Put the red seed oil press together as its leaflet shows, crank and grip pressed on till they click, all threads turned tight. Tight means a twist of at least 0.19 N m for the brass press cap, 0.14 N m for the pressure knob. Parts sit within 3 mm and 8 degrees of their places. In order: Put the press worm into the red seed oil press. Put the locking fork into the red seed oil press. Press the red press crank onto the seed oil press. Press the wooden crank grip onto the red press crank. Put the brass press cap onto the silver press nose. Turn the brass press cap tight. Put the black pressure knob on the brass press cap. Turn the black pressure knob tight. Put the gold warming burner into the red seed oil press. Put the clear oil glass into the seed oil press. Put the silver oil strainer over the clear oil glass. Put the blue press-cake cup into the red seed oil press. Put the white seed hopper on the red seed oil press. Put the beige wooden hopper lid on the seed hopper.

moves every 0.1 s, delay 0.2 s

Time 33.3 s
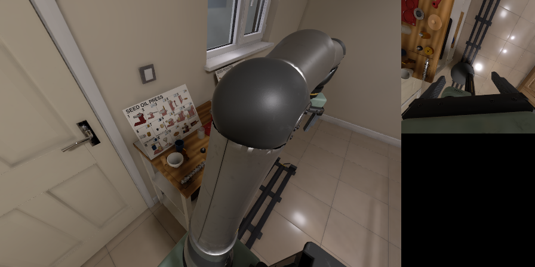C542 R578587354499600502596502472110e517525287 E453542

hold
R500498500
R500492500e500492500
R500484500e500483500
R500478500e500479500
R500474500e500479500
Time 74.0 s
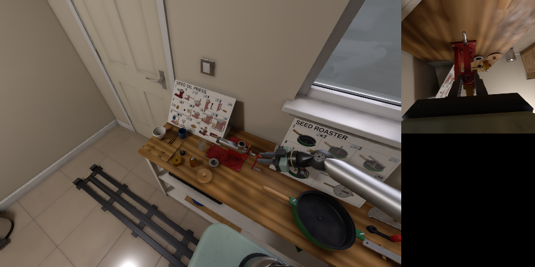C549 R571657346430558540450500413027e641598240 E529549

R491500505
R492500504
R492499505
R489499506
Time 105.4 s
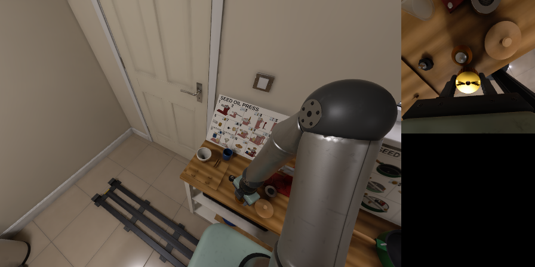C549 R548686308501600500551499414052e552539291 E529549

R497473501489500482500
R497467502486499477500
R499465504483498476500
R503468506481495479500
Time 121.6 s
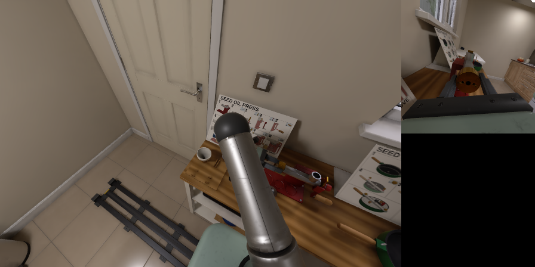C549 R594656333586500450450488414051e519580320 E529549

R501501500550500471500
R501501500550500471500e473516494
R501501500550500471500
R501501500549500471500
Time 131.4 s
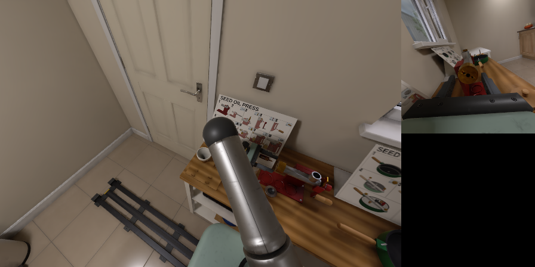C549 R586657336588502452452507412058e514579317 E529549

R452519497503477516500
R451520497503477516500
R450519497502477517500
R449519497500477517500
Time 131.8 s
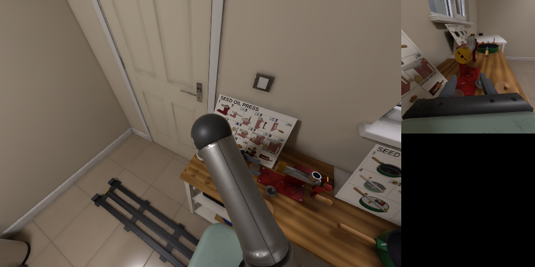C549 R566665335596525485485498401054e504567305 E529549

R450519497499478516497
R453518496498480515500
R460516497498482513497
R478516500498488509500
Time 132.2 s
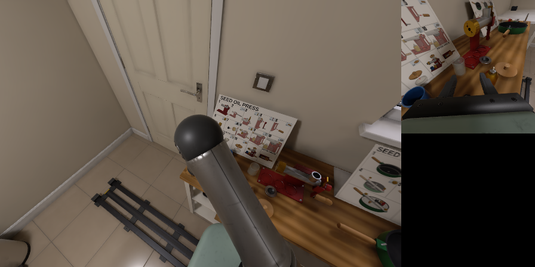C549 R543674334586547517520499402051e499559295 E529549

R495515502499494504500
R502509502
R501503500500500501500
hold
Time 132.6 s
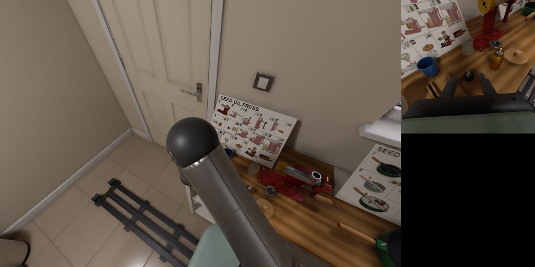C549 R536680334577557528535500406051e497560294 E529549

hold
hold
R506509502
R512518504
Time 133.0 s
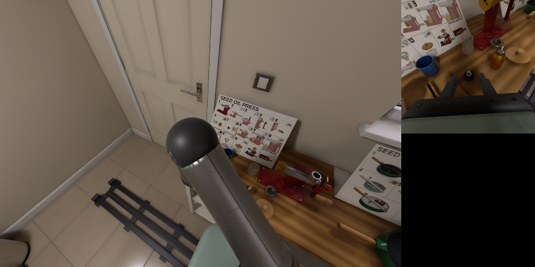C549 R536680334577557528535500406051e497559294 E529549

R515521505
R515520504
R513515503
R509509503
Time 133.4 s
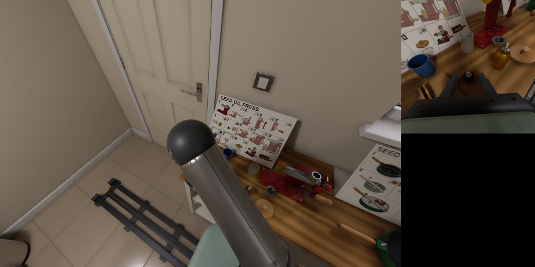C549 R541688335577557528534500406051e496567299 E529549

R505504502
R502501500500499500500
R500500500
R499500500500500500460
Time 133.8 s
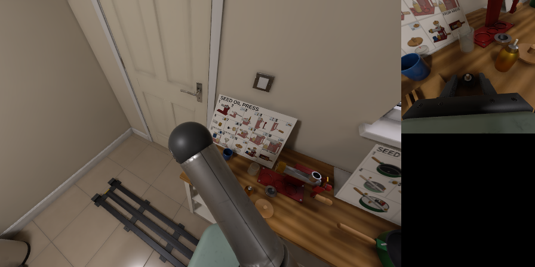C549 R544691336577557528535500406051e495569301 E529549

R500500500500500500460
R500500500500500500460
hold
R500500500
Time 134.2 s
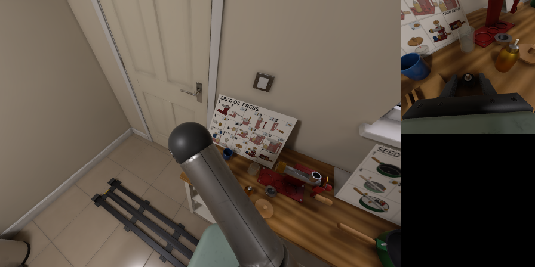C549 R544691336577557529535500406051e495569301 E529549

R500500500500500500469
hold
hold
hold
hold
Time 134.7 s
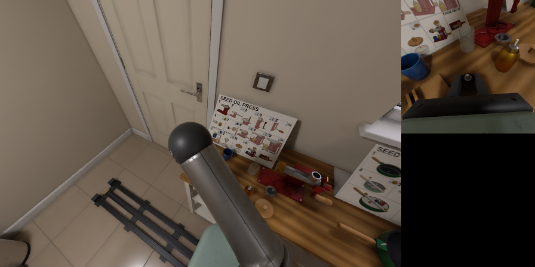C549 R544691336577557529535500406030e495569301 E529549

hold
R500489500500500501500
R500479500499500503500e510476490
R501484500496500512500e525467492
R502495500492500521500e542465497
R502502501490500526500
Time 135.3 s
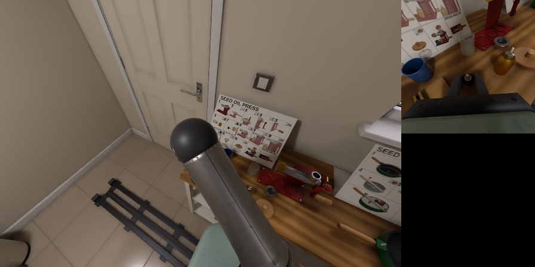C549 R544686337572564527535500406030e501561298 E529549

R500504500489501528500
R499503500489501529500
R500502500490500529500e568483503
R500502500491500526500e567491503
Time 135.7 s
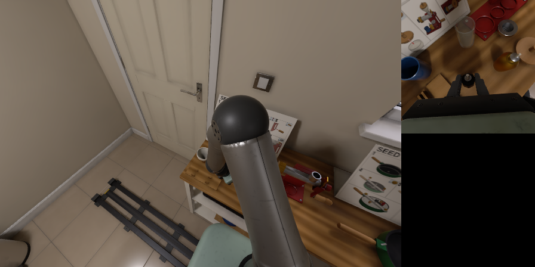C549 R544687336540591514534499406030e526548299 E529549

R499501501492500524500e570499504
R499501501491500524500e575505503
R499500500491500524500e577512501
R498500500491500524500e576519498
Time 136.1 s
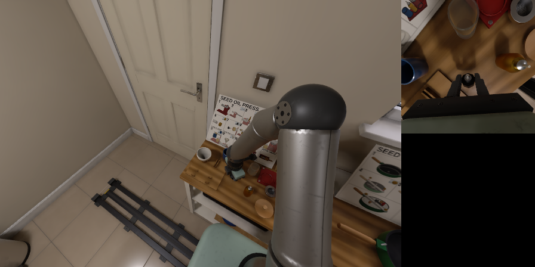C549 R544687337504600501535500406030e556547300 E529549

R498499500491500526500
R498498500490500527500
R499497500491500526500
R499499501492500523500
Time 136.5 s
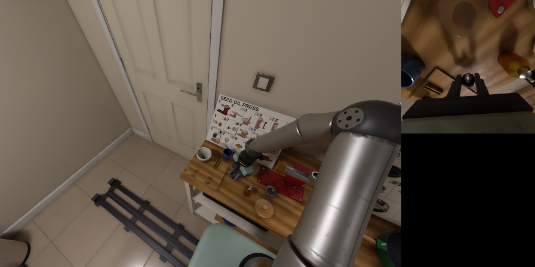C549 R544687336468594487535499406030e589558298 E529549

R499506500495500515500
R499513500497500508500e514522504
R499513500e504513506
R500510500500500500516
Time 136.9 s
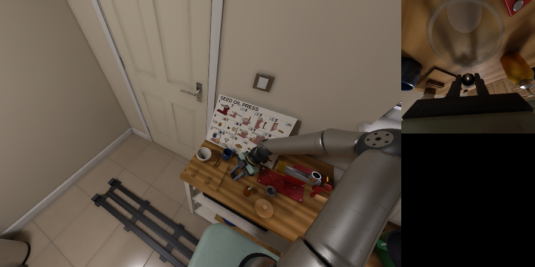C549 R544689337447582480535500406030e605572298 E529549

R500506499
hold
hold
hold
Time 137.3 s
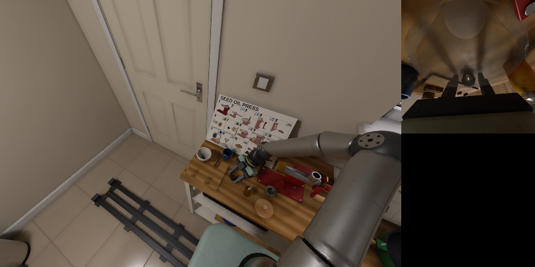C549 R543692337447582480535500406046e605574299 E529549

hold
R504490502
R508480503500500499500
R507479503503501493500
R503484501505500485500
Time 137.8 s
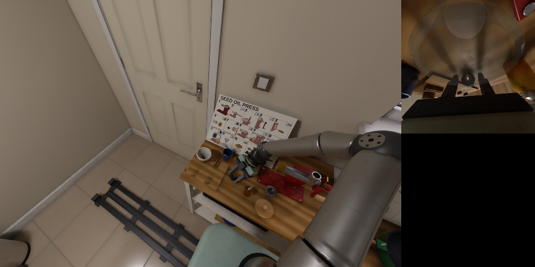C549 R545689337447583480535500406046e605571297 E529549

R497492499507500479500
R494499498509500475503
R493501497509500474500
R492500497509500474500e420471504
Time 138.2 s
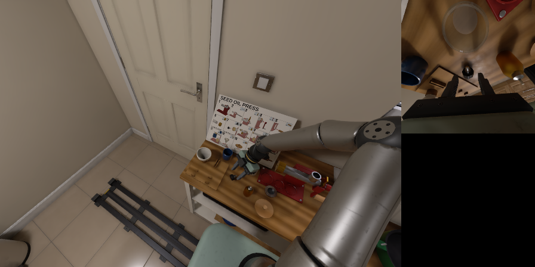C549 R545684337469594488535500406046e584553297 E529549

R493499498509500475500e423480501
R493499498509500476500e425487498
R493499498509500476500e427494497
R493498497508500476503e432501496
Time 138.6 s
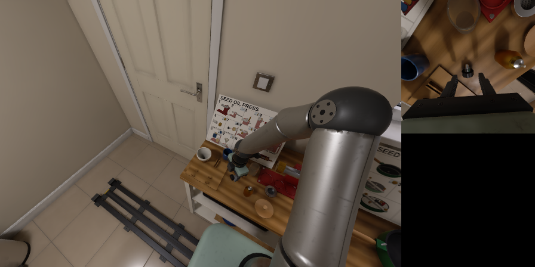C549 R542684336506600502534499406049e551544297 E529549

R493497498508500476500e439506496
R494497499508500478500e447510497
R495497499507499482500e458511498
R496498499505499486500
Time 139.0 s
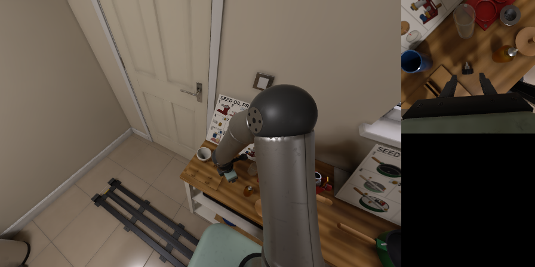C549 R539682335539591514534499406052e525545296 E529549

R498499499503500492500
hold
R501500500500500499500
hold
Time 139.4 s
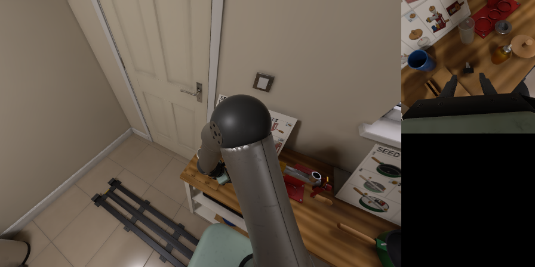C549 R538682335553582520535500406052e517548295 E529549

hold
hold
R505508501501500498500
R509516502502500496500
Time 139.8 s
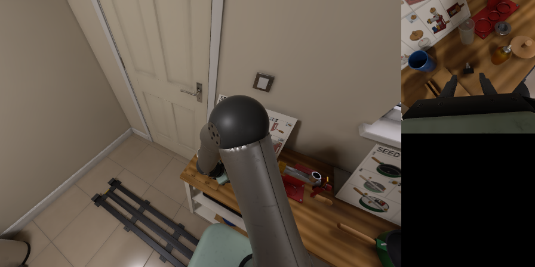C549 R538682335554582520535500406052e517548295 E529549

R510519503502500495500
R511517504501500496500
R509513503
R506509502
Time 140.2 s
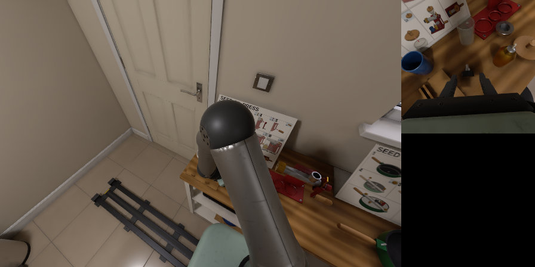C549 R542688336559578521535500406052e511556300 E529549

R503505501
hold
hold
R500499500501499500460
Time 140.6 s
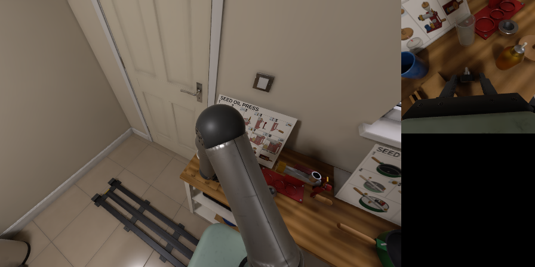C549 R544692336559578521535499406052e511558302 E529549

R500499500501499500460
R500500500500500500460
hold
hold
